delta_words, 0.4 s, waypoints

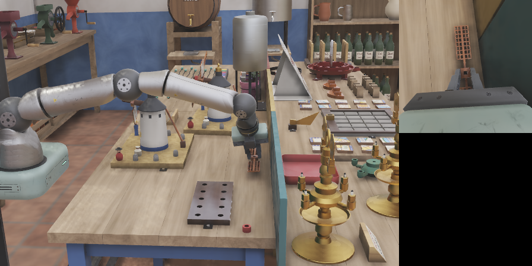R 164 610 1650, 19 87 45, 98 -14 -14, 23. Base. Camera 647, -1 31 95, 100 3 0

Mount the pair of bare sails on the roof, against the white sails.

R left 75 up 115 near 42 tipnear 14 ccw 15 tipright 3 close 23 B500500500
